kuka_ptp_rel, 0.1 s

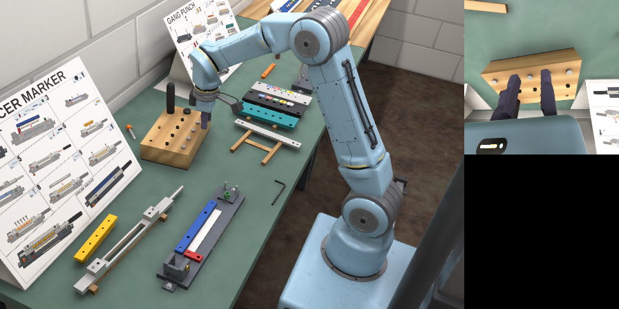R joints 8 26 -5 101 -14 63 -44, 545 -97 977, -1 0 -100, -22 98 1, 33. Torso joints 473. Base. Camera 85 862 1717, 28 -73 -62, -90 -42 9

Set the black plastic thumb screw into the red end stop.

PTP_REL {A1 3.08, A2 2.33, A3 2.40, A4 -3.91, A5 -1.80, A6 1.97, A7 -10.78}
